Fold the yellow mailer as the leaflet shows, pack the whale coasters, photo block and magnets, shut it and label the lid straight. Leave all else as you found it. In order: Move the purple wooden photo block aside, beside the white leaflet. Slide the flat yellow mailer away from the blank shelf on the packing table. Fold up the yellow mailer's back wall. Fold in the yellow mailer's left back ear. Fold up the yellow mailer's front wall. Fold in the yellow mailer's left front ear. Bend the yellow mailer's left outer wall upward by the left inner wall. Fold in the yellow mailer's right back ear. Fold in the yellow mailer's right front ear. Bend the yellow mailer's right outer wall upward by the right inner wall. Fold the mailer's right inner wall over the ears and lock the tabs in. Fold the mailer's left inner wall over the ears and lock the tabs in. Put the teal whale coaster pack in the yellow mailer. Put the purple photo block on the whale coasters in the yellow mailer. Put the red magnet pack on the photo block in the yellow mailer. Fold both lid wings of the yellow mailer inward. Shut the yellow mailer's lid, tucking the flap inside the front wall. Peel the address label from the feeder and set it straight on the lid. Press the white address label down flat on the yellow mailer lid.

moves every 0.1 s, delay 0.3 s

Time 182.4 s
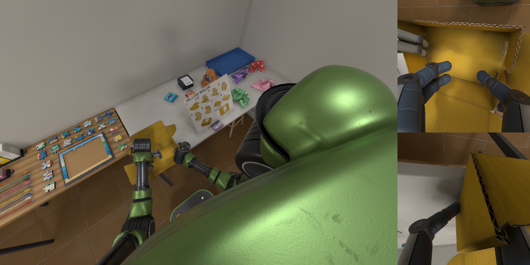C560 R461727347458586530436496423005t500488645i512513645m488507643e543657271 L428706320521595523421530447039t500529645i512473646m488473647e443655232

hold
hold
hold
hold
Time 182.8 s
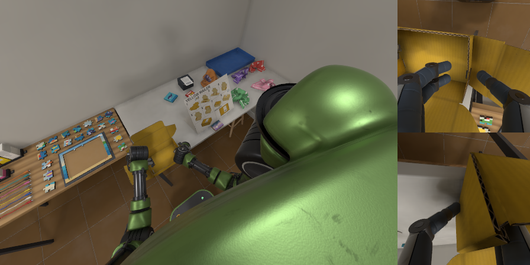C560 R461727348458586530436496423005t500488645i512513645m488507643e543657272 L419706309508598519419518444040t500529645i512473646m488472646e444657224

hold
L500508500t500496500i500504500m500505500
L500517500499500500500
L500523500499500499500t500496500i500504500
L500524500t500496500i500504500m500504500
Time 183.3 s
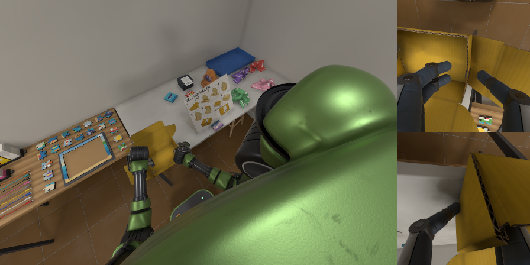C560 R461727348458586530436496423005t500488645i512513645m488507643e543657272 L419706309508598519419517444040t500529645i512473646m488472646e444657224

L500524500t500496500i500504500m500504500
L500522500500500500500t500496500i500504500m500504500
L500515500t500496500i500504500m500504500
Lt500496500i500504500m500504500
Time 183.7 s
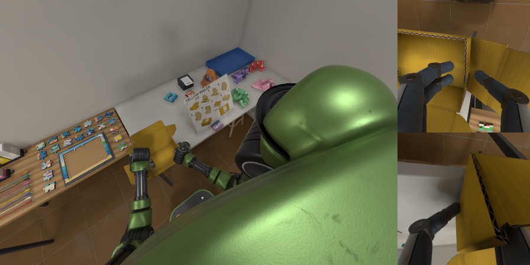C560 R461727348458586530436496423005t500488645i512513645m488507643e543657272 L418713309509598518419517444031t500525645i512477646m488477646e444657224

L500502499500500500500t500496500i500504500m500504500
Lt500496500i500504500m500504500
Lt500496500i500504500m500504500
Lt500496500i500504500m500504500
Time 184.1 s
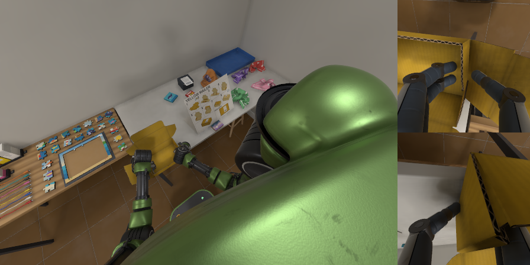C560 R461727348458586530436496423005t500488645i512513645m488507643e543657272 L418719309509598517419517444021t500520645i512481646m488482646e444656225

Lt500496500i500504500m500504500
L501499500t500496500i500504500m500504500
Lt500496500i500504500m500504500
Lt500496500i500504500m500505500
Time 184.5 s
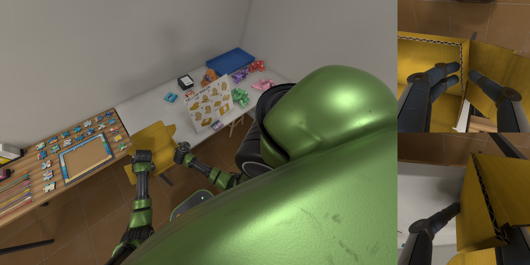C560 R461727348458586530436496423005t500488645i512513645m488507643e543657272 L418720309509598517419517444012t500515645i512486646m488486646e444656225

L500500500499500499500t500496500i500505500m500505500
L499502500498500498500t500496500i500505500m500505500
L499503501497500498500t500499500i500502500m500502500
L498504501496500497500t500493496i500505497m500506497
